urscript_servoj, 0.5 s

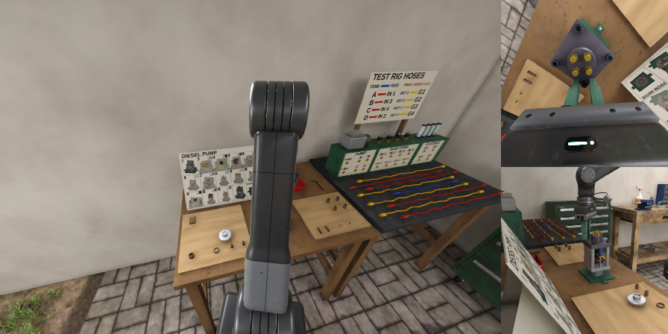R joints -1 32 88 0 60 -155, 532 -57 164, 0 0 -100, 41 91 0, 19. Torso joints 458. Base. Camera -80 11 700, 83 11 -55, 13 -99 0
servoj([-0.0185, 0.5530, 1.5396, -0.0010, 1.0525, -2.6993])
rq_move(211)
set_torso([0.458])
set_base([0.000, 0.000, 0.0000])

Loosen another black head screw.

servoj([-0.0197, 0.5493, 1.5430, -0.0005, 1.0474, -1.9855])
